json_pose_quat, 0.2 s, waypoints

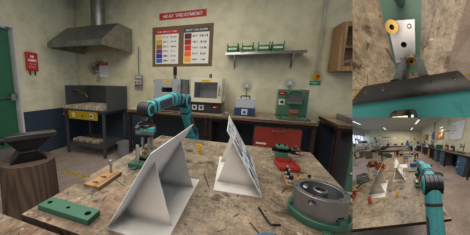R 933 154 73, 0 0 -100, 41 -91 0, 24. Base. Camera 1774 945 445, -81 -56 -17, -57 82 2
{"arm": {"position": [0.933, 0.154, 0.073], "rotation": [0.000, 0.977, 0.212, 0.001], "gripper": 0.024}, "base": [0.000, 0.000, 0.000]}

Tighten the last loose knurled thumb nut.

{"arm": {"position": [0.934, 0.153, 0.073], "rotation": [0.001, 0.981, 0.192, 0.000], "gripper": 0.000}}
